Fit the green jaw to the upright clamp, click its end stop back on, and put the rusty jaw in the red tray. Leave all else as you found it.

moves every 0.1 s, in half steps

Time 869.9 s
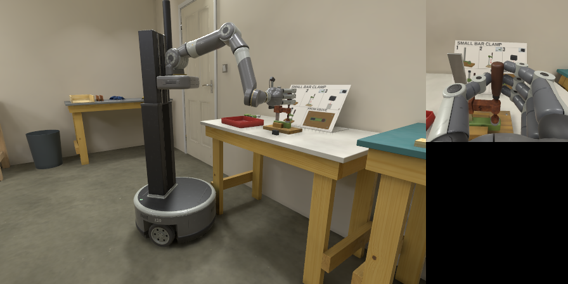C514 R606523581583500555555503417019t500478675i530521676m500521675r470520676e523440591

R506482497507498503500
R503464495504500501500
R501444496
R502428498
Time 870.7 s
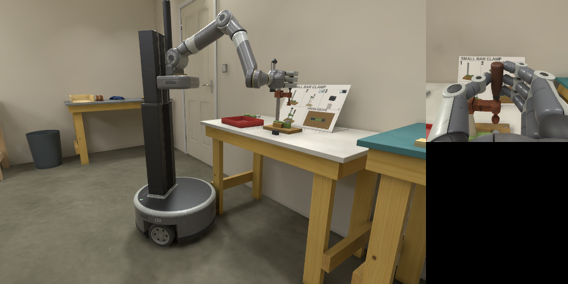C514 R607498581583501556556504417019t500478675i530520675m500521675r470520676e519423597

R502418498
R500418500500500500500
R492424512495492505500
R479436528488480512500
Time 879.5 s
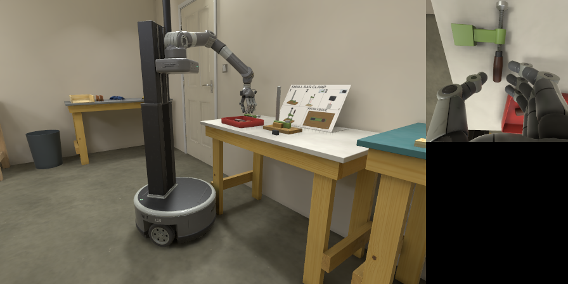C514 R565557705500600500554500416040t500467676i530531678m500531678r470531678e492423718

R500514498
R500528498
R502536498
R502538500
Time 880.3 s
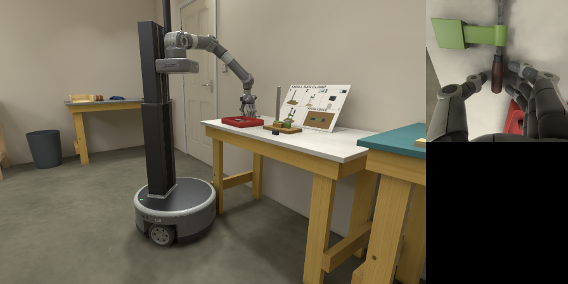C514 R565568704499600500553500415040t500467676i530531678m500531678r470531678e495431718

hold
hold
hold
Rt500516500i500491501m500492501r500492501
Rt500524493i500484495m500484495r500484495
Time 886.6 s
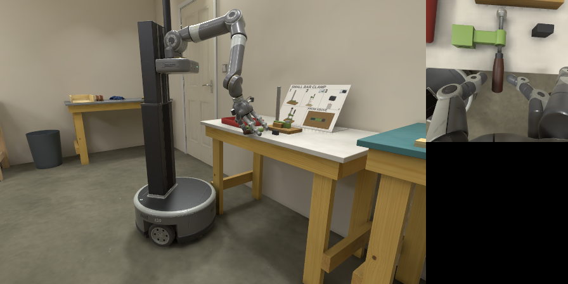C514 R547567567537589525555500417041t500466676i530625657m500531678r470623658e529421600

R486508488534500451500r500502498
R486512488533502449500i500501499r500504497
R484514491533502449500
R486512492532500453500i500503497r500502498
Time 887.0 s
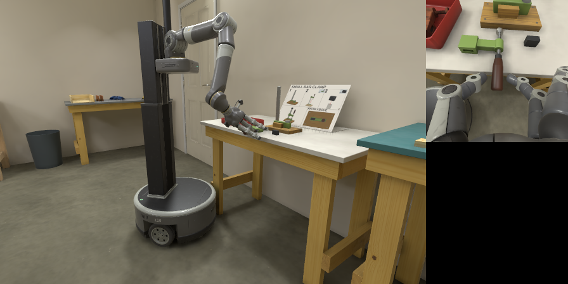C514 R545569565565562543555500417041t500466676i530622660m500531678r470624657e512435571

R488512492527500458500i500504496
R491510494523502467500
R491506497516502477500
R496502499508500486500
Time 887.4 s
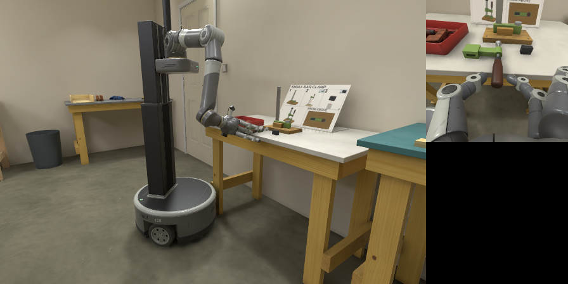C514 R543570564577539551555500416041t500466676i530621660m500531678r470625657e497450558

R498502500503500495500
hold
hold
Rt500503500i500503497m500499501
Rt500505500m500496501
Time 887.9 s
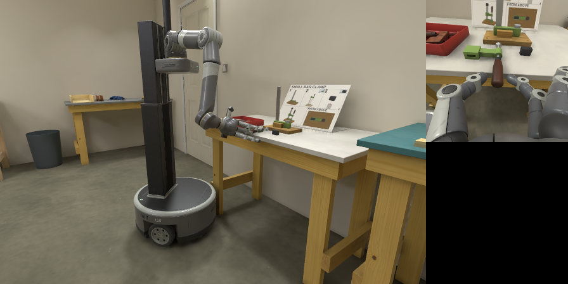C514 R543570564578534552555500416041t500467676i530622660m500531678r470625657e496452557

Rt500505500
Rt500505500m500494500
Rt500505500m500494500
Rt500505500m500494500
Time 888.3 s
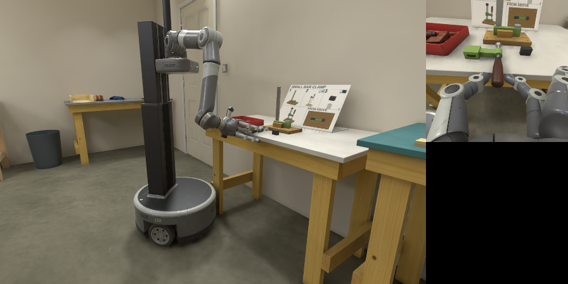C514 R543570564578534552555500416029t500472676i530621661m500525678r470625657e496452557

Rt500505500m500494500
Rt500505500m500499500
Rt500505500
Rt500508497i500503497m500486495r500497502
Rt500517492i500499500m500469486r500493506
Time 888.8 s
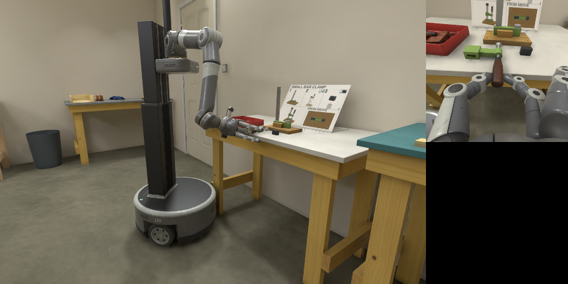C514 R543570564578534552555500416022t500478676i530620661m500523679r470624657e496452557

Rt500526487i500496503m500456476r500493506
Ri500494505r500492506
Rt500526488i500495504r500492506
R500498500i500496502r500492506
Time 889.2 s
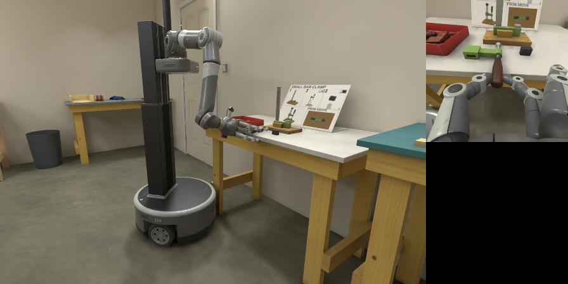C514 R543570564579534551555500416018t500478675i530612667m500520678r470615665e496452557

R502486502495500507500i500497502r500492505
R505468503491500516500i500498501r500492505e546434528
R511448506483500528500i500494503r500492505
R518436511478498537500i500495503r500492505
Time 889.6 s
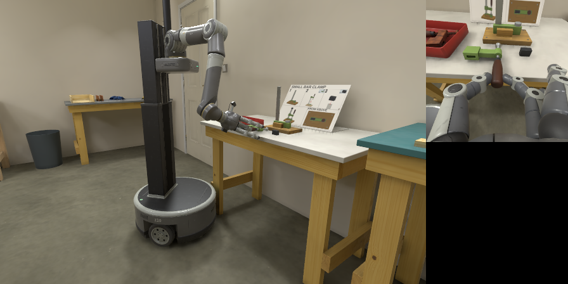C514 R544565564574547548555500416018t500478675i530607670m500520678r470606671e504439563

R523430516475498541500i500494503r500492504
R528428519473498542500i500494503
R535430522473500542500r500496502e555378632
R539434525475500543500i500495502r500496502e529384625
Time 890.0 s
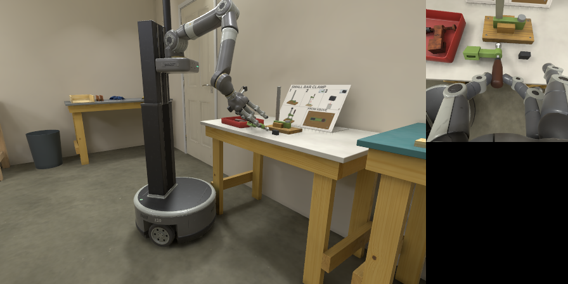C514 R549550568555576536555500416018t500478675i530600674m500520678r470598675e520410588

R544440529475498543500i500495502e513398618
R548446530475498541500e506416613
R548450532475500539500e506440609
R548452530476498535500e513464614
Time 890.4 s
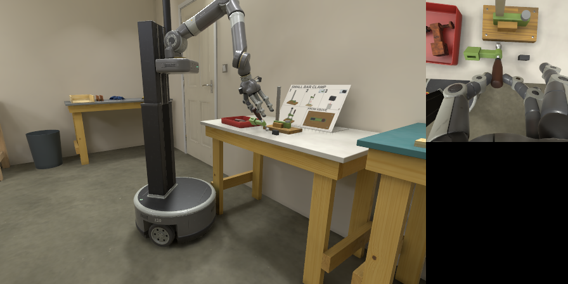C514 R558539574529594520554502416018t500478675i530596676m500520678r470595677e522392612

R548448528477498533500e515484615
R551434525479500530500
R553418523481500528500
R552408517486498523500
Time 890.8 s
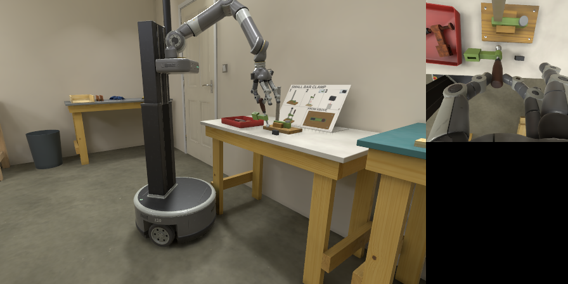C514 R568525579507600505554501416018t500478675i530595676m500520678r470594677e524389637

R550406507491498518500
R551404501492500514500
R551402503494500513500
R552402507494500513500e503506518
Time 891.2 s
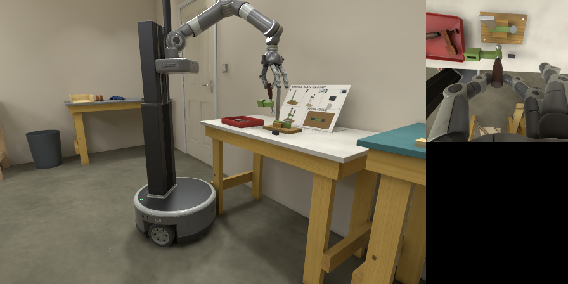C514 R579504581496600499554501416018t500478675i530595676m500520678r470594677e523388645

R552404505492498514500
R552406505492498514500
R553406502492500514500
R553414502492500514500
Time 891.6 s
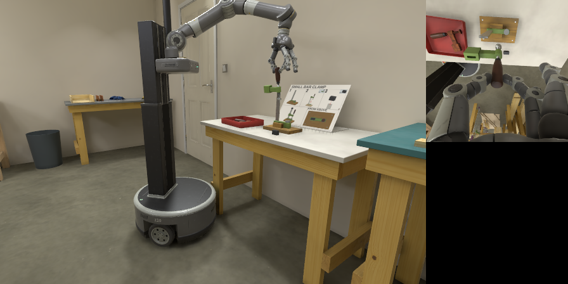C514 R590483582486599492554501416018t500478675i530595676m500520678r470594677e524391646

R556426504492500514500
R552448505494500511500
R541474503496498511500
R533488502496498509500
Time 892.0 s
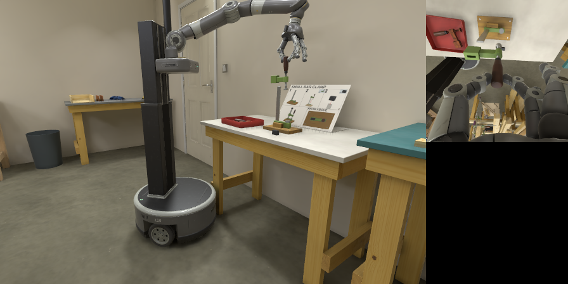C514 R601472582477596486555501416018t500478675i530595676m500520678r470594677e530400639

R531490502495500507500
R531490504497500507500
R527502503497500507500
R518522501499500506500
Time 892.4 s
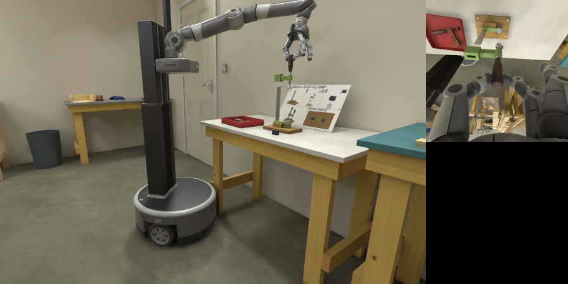C514 R607470583473595483555501416018t500478675i530595676m500520678r470594677e534412629

R511524502
R502512502
R498500500500500500500
hold
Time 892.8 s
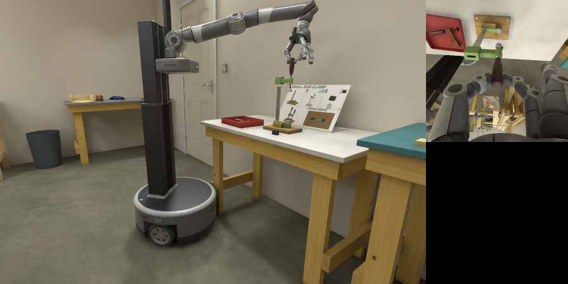C514 R609474583471594482555501416018t500478675i530595676m500520678r470594677e535418624

hold
R498506500502500500500
R496510501
R498508500502500502500
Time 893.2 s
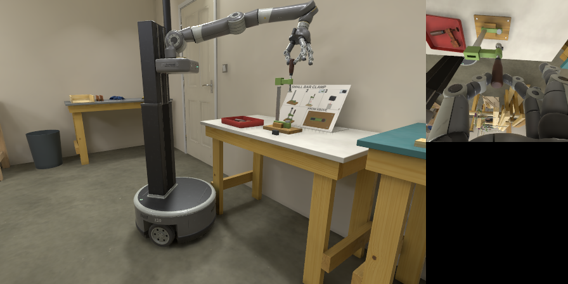C514 R609476583471594483555502416018t500478675i530595676m500520678r470594677e535417626

hold
hold
hold
hold
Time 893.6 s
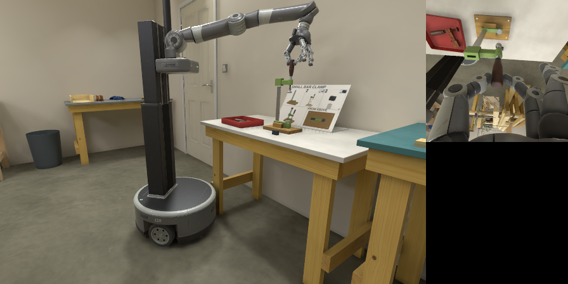C514 R609476583470594483555503416018t500478675i530595676m500520678r470594677e535419624

hold
R498498500502502498500
R496498503
R497496505502500498500
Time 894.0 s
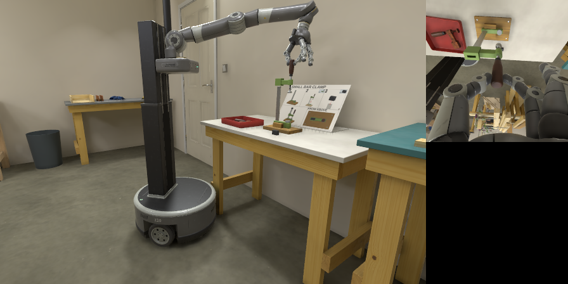C514 R609476583471594484554502416018t500478675i530595676m500520678r470594677e535417626

hold
hold
hold
hold
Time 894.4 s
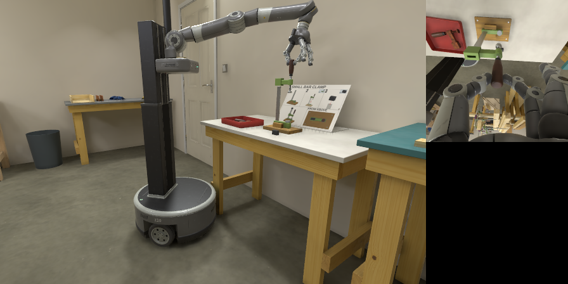C514 R609476583472595484554502416018t500478675i530595676m500520678r470594677e535416627

hold
hold
R498498502
hold
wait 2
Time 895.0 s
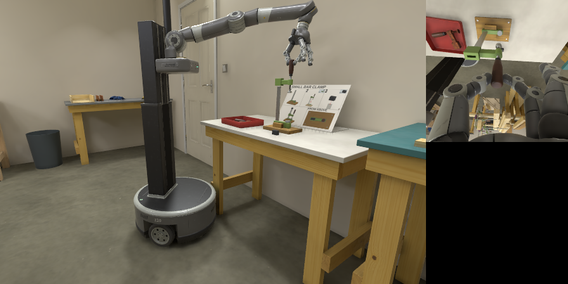C514 R609476584472595484554502416018t500478675i530595676m500520678r470594677e535416627

R498502498
R499506496
R500508498
R500508498
